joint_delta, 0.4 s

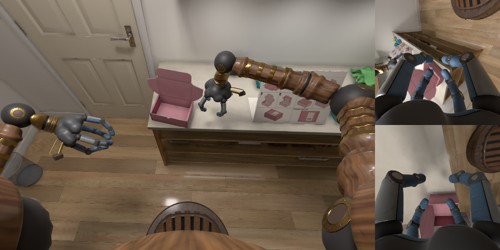R joints 42 72 -97 103 69 -85 -52, 666 -138 968, 5 2 -100, -42 91 -1, 85, tips 0 -53 179, 52 0 179, 0 52 179, -52 0 179. L joints 107 54 -97 121 102 -88 -27, 432 336 1034, 3 -75 -67, -72 44 -53, 39, tips 0 29 179, 29 0 179, 0 -29 179, -29 0 179. Torso joints 448. Base. Head 0 58. Camera 104 1 1678, 53 0 -85, 0 -100 0

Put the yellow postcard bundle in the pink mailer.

R499516531382543494396548t500476500i525500500m500525500r475500500 Lt500500500i500500500m500500500r500500500 B500500500
